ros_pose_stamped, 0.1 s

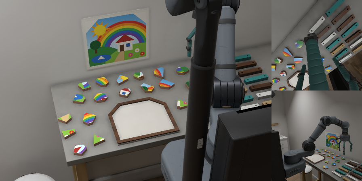R 608 -157 912, 0 0 -100, -1 -100 0, 127. Base. Camera -728 488 1947, 74 -19 -64, -27 -96 -2
pose: {position: {x: 0.6081, y: -0.1573, z: 0.9125}, orientation: {x: -1.000, y: 0.003, z: 0.000, w: 0.000}}
gripper: {position: 0.1275}
base: {forward: 0.0000, left: 0.0000, turn_left: 0.000}

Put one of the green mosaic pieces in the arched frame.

pose: {position: {x: 0.6021, y: -0.1445, z: 0.9025}, orientation: {x: -1.000, y: 0.016, z: 0.000, w: 0.000}}
gripper: {position: 0.0880}
base: {forward: -0.0002, left: 0.0000, turn_left: 0.000}
